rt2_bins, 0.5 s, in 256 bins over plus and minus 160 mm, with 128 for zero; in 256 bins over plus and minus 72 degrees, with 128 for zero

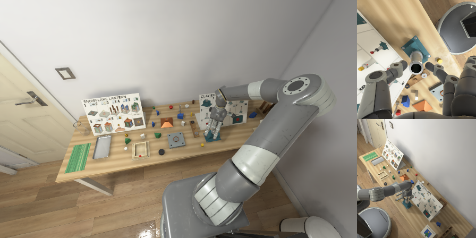R 512 -252 937, -5 -6 -100, -74 67 0, 45, tips 0 -35 176, 30 123 159, 0 33 178, -30 124 157. Camera 14 140 1698, 62 -14 -77, -22 -98 0

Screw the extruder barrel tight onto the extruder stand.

0 128 127 128 133 124 114 180 128 128 128 128 128 128 128 128 128 128 128 128
